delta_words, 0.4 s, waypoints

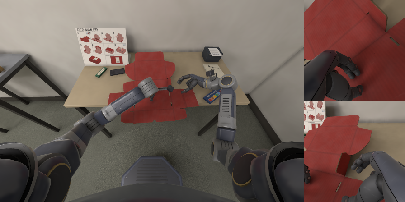R 179 487 447, -72 69 -6, -12 -3 99, 60, tips 15 9 125, 24 84 125, 6 85 125, -10 40 66, -21 39 59. L -4 541 405, 1 100 -3, 4 -3 -100, 20, tips 15 -30 125, 24 -64 125, 6 -65 125, -10 -40 66, -21 -39 59. Base. Head 0 55. Camera 1319, 0 82 57, 100 0 0

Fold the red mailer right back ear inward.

R right 3 down 1 away 13 tipnear 3 cw 1 tipleft 1 open 6t500495500i500505500m500504500r500500499l500500500 L down 12 near 3 tipnear 1 open 7t500500499i502488502m500497502r500500500l500500500 B500500500
